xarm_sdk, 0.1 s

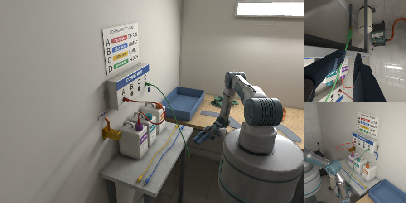R 362 -287 804, 48 80 -37, -77 58 25, 28. Base. Camera 82 971 1712, 40 -81 -43, -90 -44 -1
arm.set_servo_cartesian([362.1, -286.5, 804.1, 145.5, 63.6, -158.5])
arm.set_gripper_position(261)
base.move(0.0, 0.0, 0.0)

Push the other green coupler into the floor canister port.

arm.set_servo_cartesian([357.4, -273.2, 770.6, 148.3, 65.4, -155.5])
base.move(0.1, 0.0, 0.0)
